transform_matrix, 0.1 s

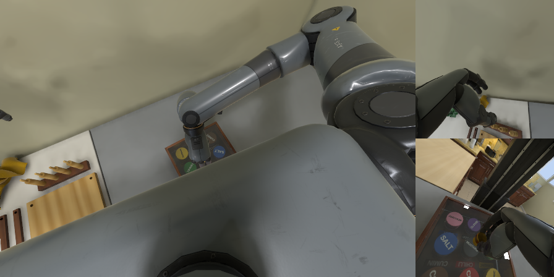R 264 -77 119, -2 -3 -100, -97 25 1, 14, tips 17 30 123, 25 65 125, 6 56 124, -14 43 56. L 513 381 368, 2 1 -100, -74 -68 -2, 58, tips 17 -10 123, 27 -84 125, 6 -84 124, -13 -40 67. Base. Head -23 69. Camera 102 -22 748, 33 -14 -93, -39 -92 0
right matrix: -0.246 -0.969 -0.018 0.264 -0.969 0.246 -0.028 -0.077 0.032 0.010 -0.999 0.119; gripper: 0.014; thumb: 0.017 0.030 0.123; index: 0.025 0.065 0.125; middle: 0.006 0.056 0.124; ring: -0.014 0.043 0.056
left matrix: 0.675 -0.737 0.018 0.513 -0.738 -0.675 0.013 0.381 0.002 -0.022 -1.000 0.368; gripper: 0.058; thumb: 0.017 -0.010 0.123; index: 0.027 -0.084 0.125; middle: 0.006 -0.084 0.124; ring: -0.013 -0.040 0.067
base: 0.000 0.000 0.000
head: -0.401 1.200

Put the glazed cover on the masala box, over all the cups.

right matrix: -0.245 -0.969 -0.017 0.264 -0.969 0.246 -0.028 -0.077 0.032 0.010 -0.999 0.113; gripper: 0.000; thumb: 0.022 0.061 0.110; index: 0.023 0.044 0.117; middle: 0.006 0.046 0.119; ring: -0.013 0.043 0.056
left matrix: 0.675 -0.737 0.018 0.513 -0.738 -0.675 0.013 0.381 0.003 -0.023 -1.000 0.368; thumb: 0.017 -0.009 0.123; index: 0.027 -0.083 0.125; ring: -0.013 -0.041 0.066
